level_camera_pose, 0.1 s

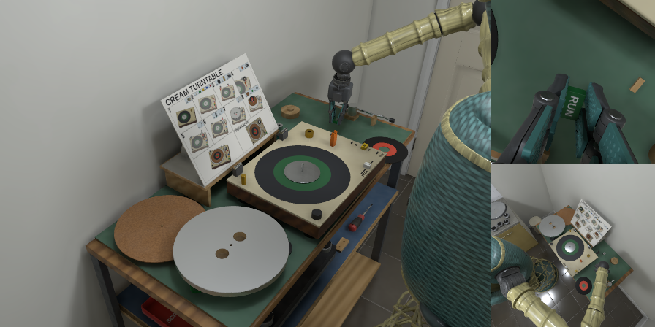R 340 937 1535, -1 100 2, -91 -1 41, 19. Base. Camera 1042, -1 60 80, 100 1 0
R585734634499600502409499541019 B500500500

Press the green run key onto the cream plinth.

R590730621500600500411500545000
